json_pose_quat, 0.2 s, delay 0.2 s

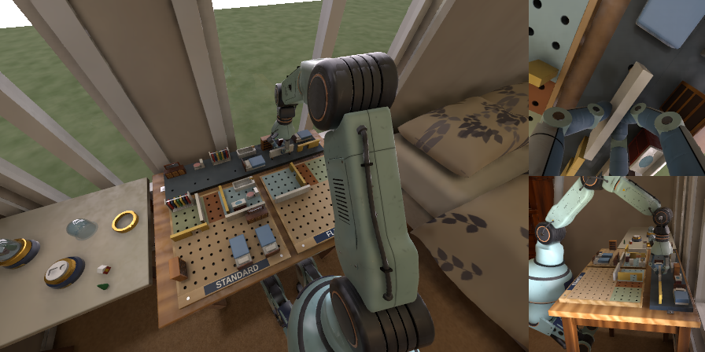R 531 -145 45, 0 0 -100, 100 -6 0, 4, tips 0 -14 145, 5 6 143, -5 6 144. Base. Camera 49 177 602, 54 -27 -80, -44 -90 0
{"arm": {"position": [0.531, -0.145, 0.045], "rotation": [0.001, 0.728, 0.685, 0.001], "gripper": 0.004, "thumb": [0.000, -0.014, 0.145], "index": [0.005, 0.006, 0.143], "middle": [-0.005, 0.006, 0.144]}, "base": [0.000, 0.000, 0.000]}

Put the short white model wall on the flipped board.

{"arm": {"position": [0.488, -0.169, 0.089], "rotation": [0.003, 0.553, 0.833, -0.004], "gripper": 0.030, "thumb": [0.000, 0.016, 0.125], "index": [-0.024, -0.013, 0.115], "middle": [0.023, -0.013, 0.115]}}
